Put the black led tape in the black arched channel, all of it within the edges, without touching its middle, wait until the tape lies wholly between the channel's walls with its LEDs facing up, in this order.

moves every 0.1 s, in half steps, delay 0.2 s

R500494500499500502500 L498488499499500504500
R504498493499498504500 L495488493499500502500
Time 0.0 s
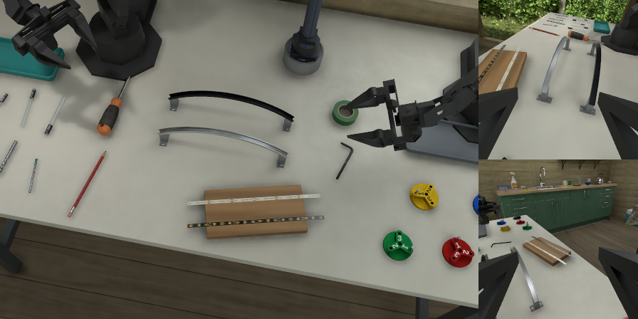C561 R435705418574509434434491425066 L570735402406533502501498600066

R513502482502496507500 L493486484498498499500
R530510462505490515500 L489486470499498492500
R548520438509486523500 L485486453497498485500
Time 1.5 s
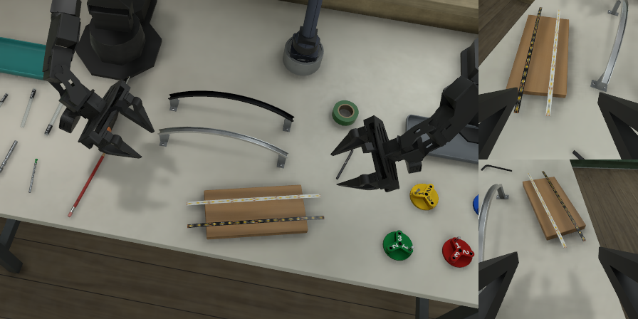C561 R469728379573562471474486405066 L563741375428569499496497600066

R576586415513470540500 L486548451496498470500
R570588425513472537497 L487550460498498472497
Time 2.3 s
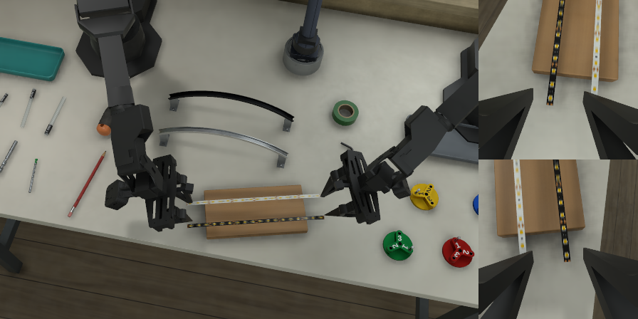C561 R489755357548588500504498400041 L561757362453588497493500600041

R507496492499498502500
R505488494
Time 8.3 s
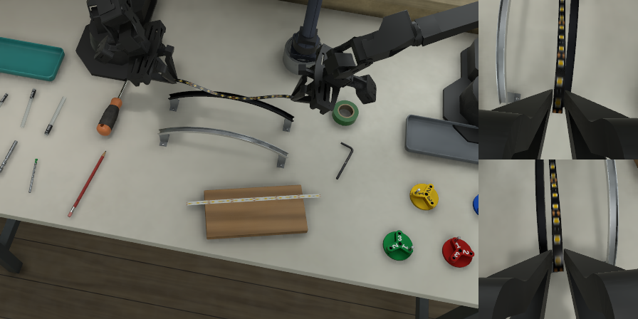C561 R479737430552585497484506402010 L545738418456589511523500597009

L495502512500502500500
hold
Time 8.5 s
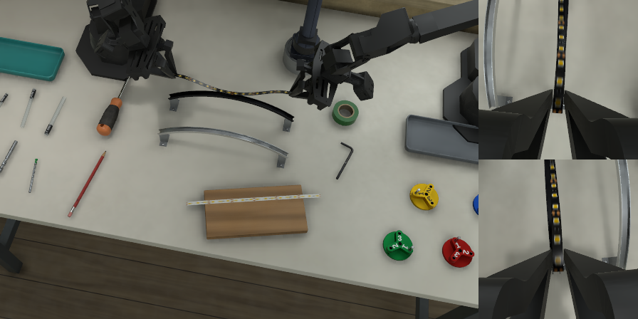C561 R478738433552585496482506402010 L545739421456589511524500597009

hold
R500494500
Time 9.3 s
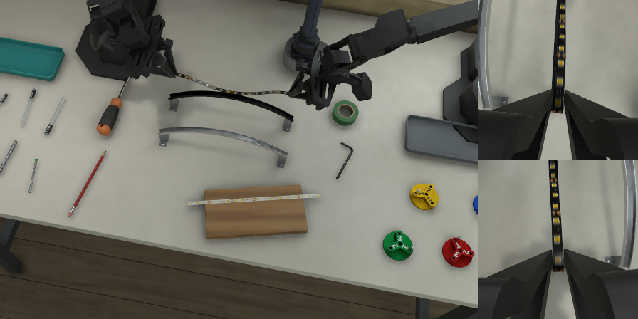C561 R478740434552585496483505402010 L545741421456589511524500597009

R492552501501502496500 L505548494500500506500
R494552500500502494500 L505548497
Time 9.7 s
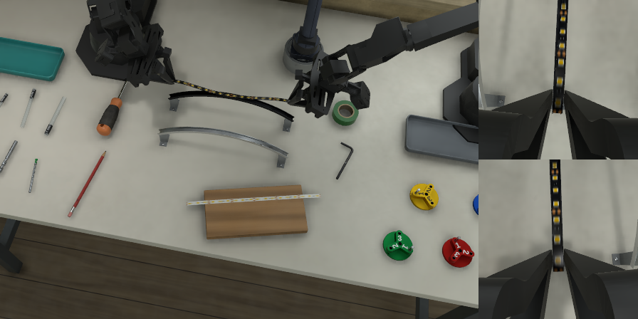C561 R477747434553585496484505401010 L545749421455589511525501597009

R498540499 L501534496500498506500
R498532499501504496500 L500526494502498504500
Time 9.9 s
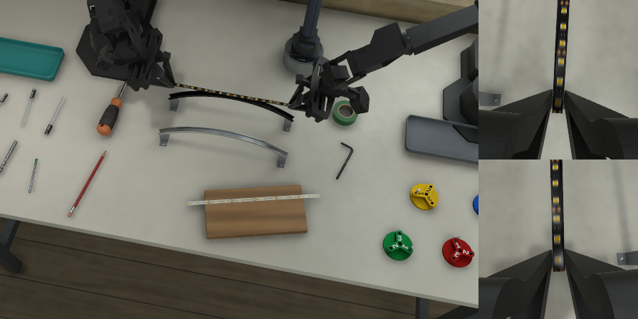C561 R477751434554584496485505401010 L546752421454588511525501597009

R498522499 L500518494
R498514499
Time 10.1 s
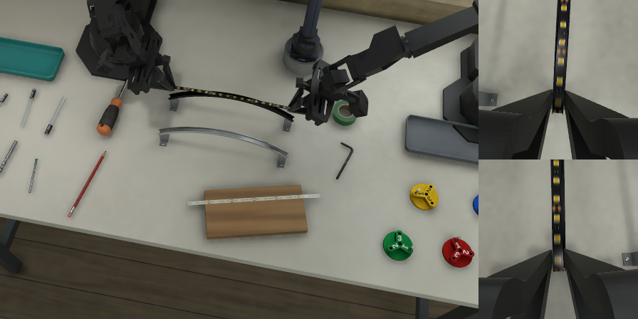C561 R477754434555583496485505401010 L546755421453588511525501597009

hold
hold
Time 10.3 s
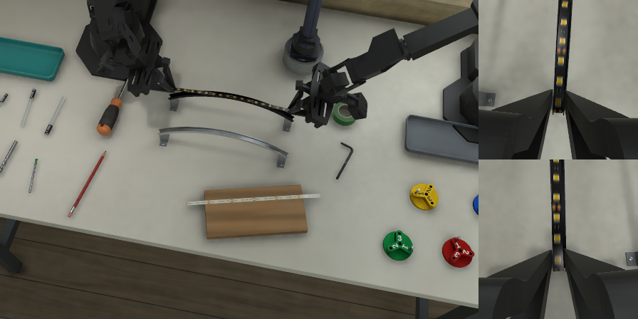C561 R477755434556583495484505401010 L546757420453587511524501597009

L500498497
L500498497500500503500
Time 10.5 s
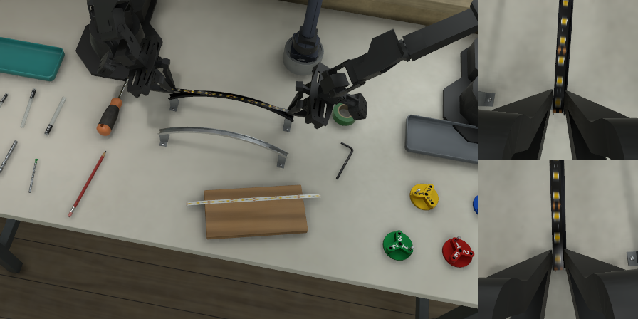C561 R477756434556583495484506401010 L546757420453587511524500597009

R501504498497504500500 L500502497
R504504498496506499500 L498504499
R506510500497506500500 L498508499500500503500
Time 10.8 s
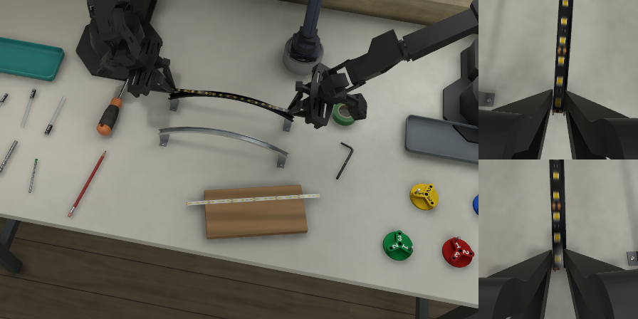C561 R477756434556583495484506401010 L546757420453587512525500597009

R506512500497506500500 L497512500
R506510500 L497510500
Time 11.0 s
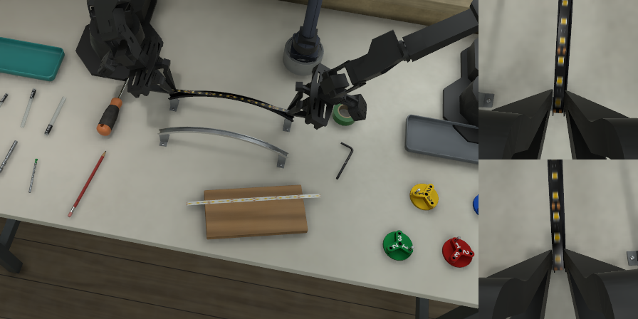C561 R477756434556583494482505402010 L546758420452587512525501597009

R504508501 L497508500
R503506500
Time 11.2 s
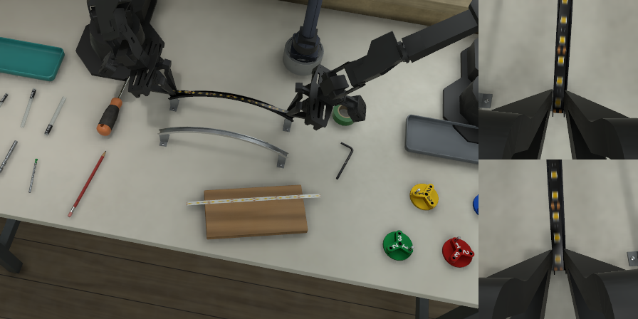C561 R477757434556583492481504402010 L545759421452587512525501597009

hold
hold
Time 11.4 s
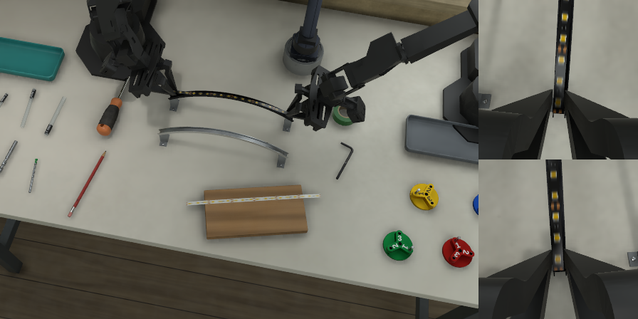C561 R478758434556583492480503402010 L545759420452587512525501597009

L499498502
R502502501 L499494502500500503500
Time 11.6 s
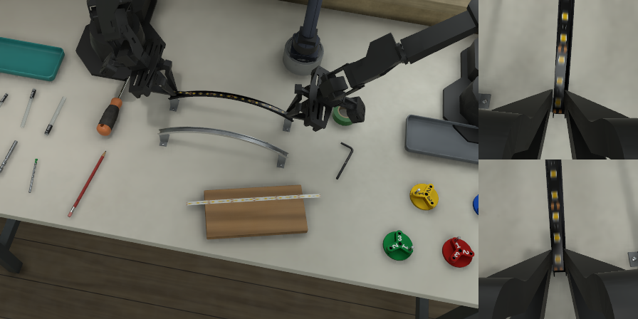C561 R478758434556583492480504402010 L545760420452587512525501597009

R502502501500500500500 L497486503500500506500
R502502501500500500504 L496478505500500506504
L496476505
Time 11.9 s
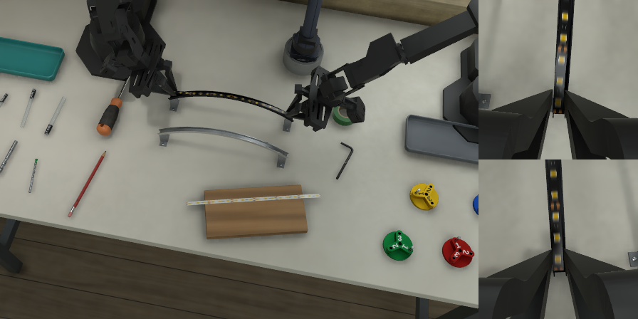C561 R478758434556583492480504402010 L545760421452587512525501597009

hold
hold
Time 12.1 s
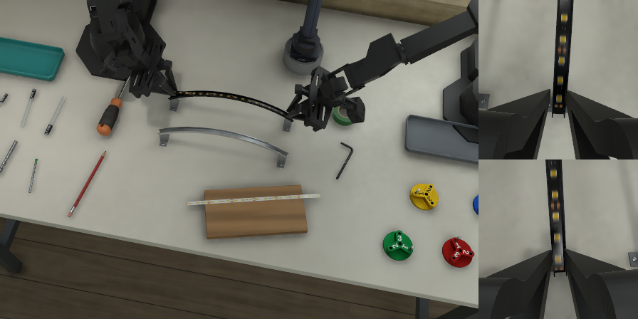C561 R478758434555583492480504402013 L545760421452587512525500597013

R500494500 L497466500498500506500
R495472496496500502500 L498440496
R490446494495500503500 L501412493
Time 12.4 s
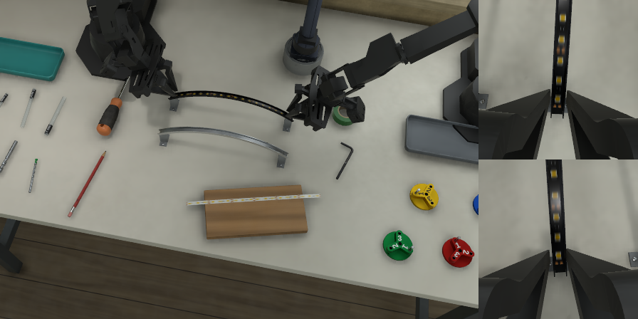C561 R478758434555583492480504402014 L545760421452587512525500597013

R481418492493500505500 L507384492496500507500
R472402492493500508526 L513366490495498506526
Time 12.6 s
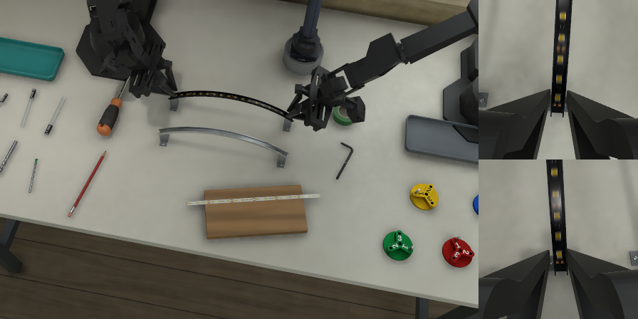C561 R477758434555583493480505402014 L546760421453587512525500597013

R464400496495500509500 L523364491495498503500
R462404499495500509500 L528370489496500502500
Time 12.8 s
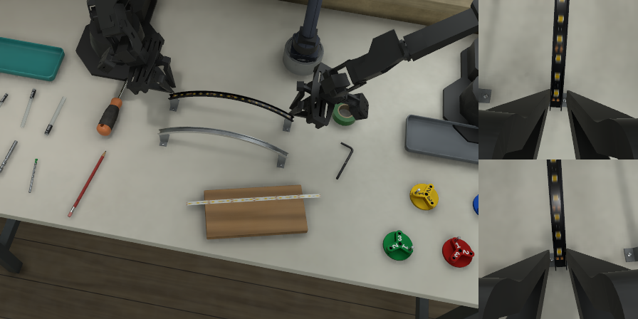C561 R476754434554584493480504402014 L547756421454588512525499597013

R466418500493500508500 L525384490
R474434499495500506500 L519402490496500505500
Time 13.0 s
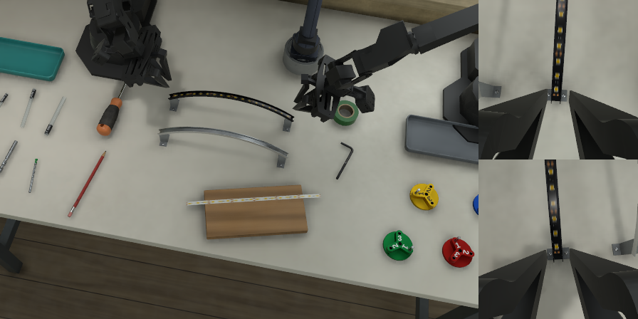C561 R474747434552585493480504402023 L549749420456589511524500597022

R484454497 L509422492
hold
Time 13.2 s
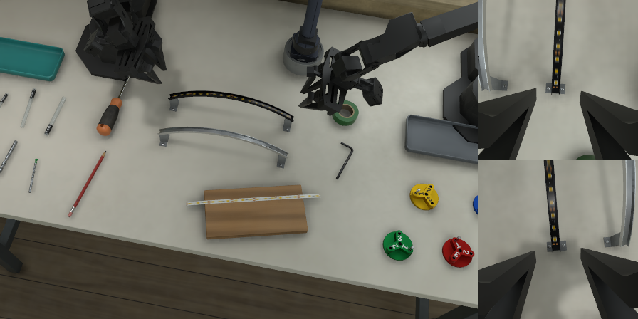C561 R471741435550586493480504402039 L552743420458590511525499597039

hold
hold
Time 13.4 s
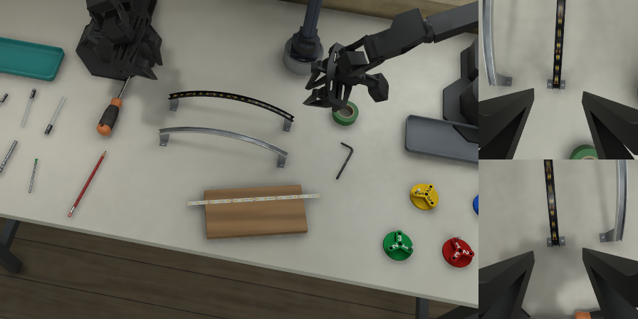C561 R469738435548587493480504402040 L553739419459591511525499597039

L495454496
hold
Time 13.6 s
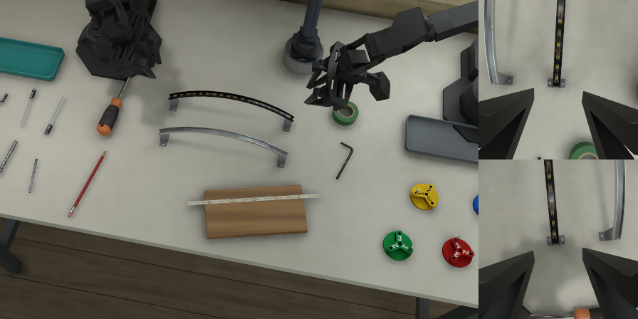C561 R469737435548587494480504402040 L554739419459591511525499597039

hold
hold
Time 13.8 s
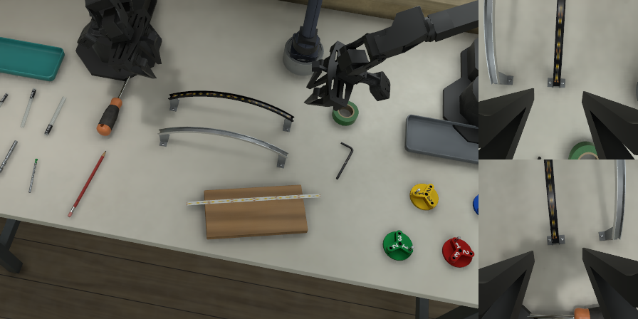C561 R469737435548587494480504402040 L554739419460591511525500597039

hold
hold
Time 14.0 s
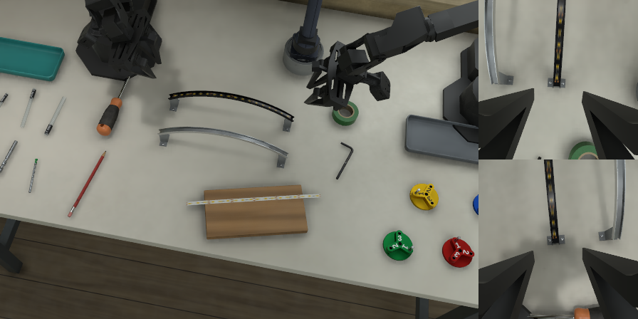C561 R469737435548587494480504402040 L554739419459591511525500597039

hold
hold
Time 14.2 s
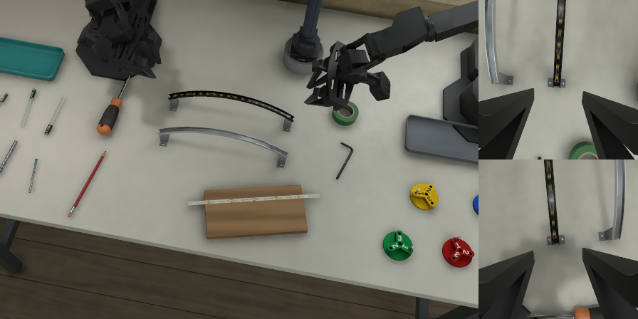C561 R469737435548587494480504402040 L554739419459591511525500597039

hold
hold
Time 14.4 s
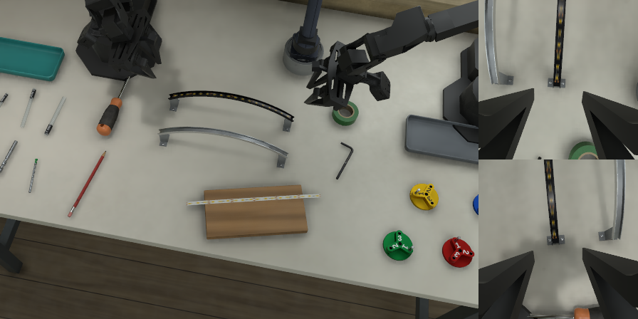C561 R469737435548587494480504402040 L554739419459591511525500597039

hold
hold
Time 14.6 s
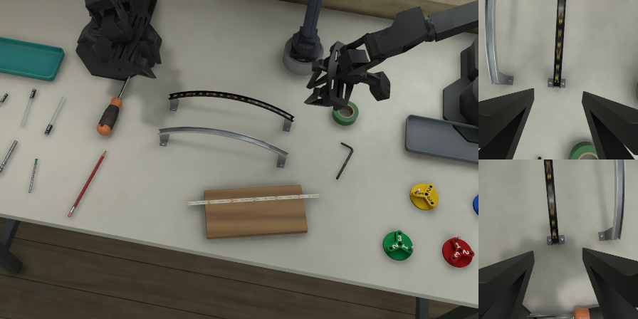C561 R469737435548587494480504402040 L554739419459591511525500597039

hold
hold
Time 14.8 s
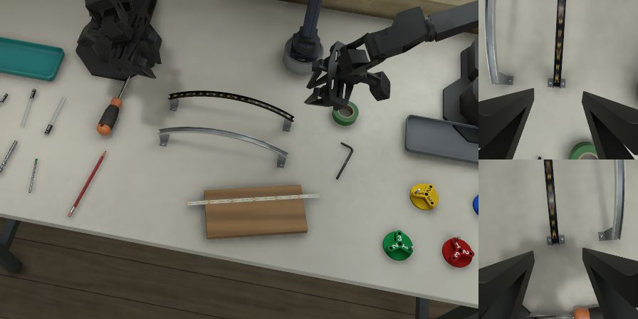C561 R469737435548587494480504402040 L554739419459591511525500597039

done
